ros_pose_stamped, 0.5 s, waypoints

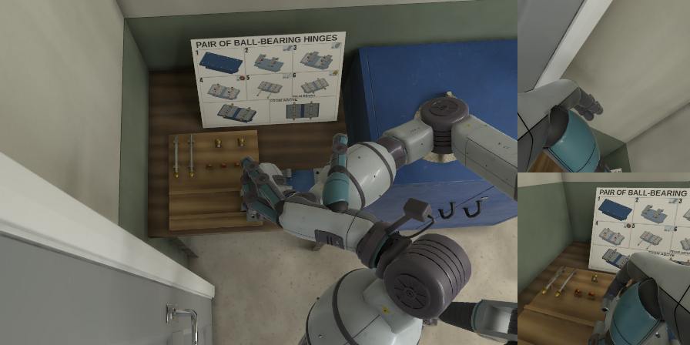R 729 -218 124, 49 18 -85, 34 -94 0, 35, tips 22 20 153, 22 96 155, 8 56 79. L 616 -146 706, 43 -82 -37, -85 -51 15, 119, tips 21 14 152, 30 -130 154, 6 -130 154. Base. Camera 602 88 1385, 8 -27 -96, -96 -29 0
right_pose: {position: {x: 0.7293, y: -0.2181, z: 0.1242}, orientation: {x: -0.948, y: -0.165, z: -0.268, w: 0.048}}
right_gripper: {position: 0.0353}
right_thumb: {thumb_x: 0.0216, thumb_y: 0.0202, thumb_z: 0.1531}
right_index: {index_x: 0.0217, index_y: 0.0956, index_z: 0.1547}
right_middle: {middle_x: 0.0085, middle_y: 0.0561, middle_z: 0.0790}
left_pose: {position: {x: 0.6163, y: -0.1460, z: 0.7059}, orientation: {x: 0.739, y: -0.371, z: 0.456, w: 0.329}}
left_gripper: {position: 0.1190}
left_thumb: {thumb_x: 0.0215, thumb_y: 0.0135, thumb_z: 0.1519}
left_index: {index_x: 0.0299, index_y: -0.1296, index_z: 0.1536}
left_middle: {middle_x: 0.0058, middle_y: -0.1301, middle_z: 0.1545}
base: {forward: 0.0000, left: 0.0000, turn_left: 0.000}

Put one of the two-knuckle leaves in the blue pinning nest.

right_pose: {position: {x: 0.5491, y: -0.2869, z: 0.1223}, orientation: {x: -0.954, y: -0.166, z: -0.248, w: 0.043}}
right_gripper: {position: 0.0198}
right_thumb: {thumb_x: 0.0235, thumb_y: 0.0427, thumb_z: 0.1492}
right_index: {index_x: 0.0245, index_y: 0.0739, index_z: 0.1508}
right_middle: {middle_x: 0.0085, middle_y: 0.0563, middle_z: 0.0790}
left_pose: {position: {x: 0.6160, y: -0.1460, z: 0.7070}, orientation: {x: 0.738, y: -0.371, z: 0.458, w: 0.328}}
left_thumb: {thumb_x: 0.0213, thumb_y: 0.0135, thumb_z: 0.1519}
left_middle: {middle_x: 0.0057, middle_y: -0.1300, middle_z: 0.1545}
base: {forward: 0.0001, left: -0.0001, turn_left: 0.000}
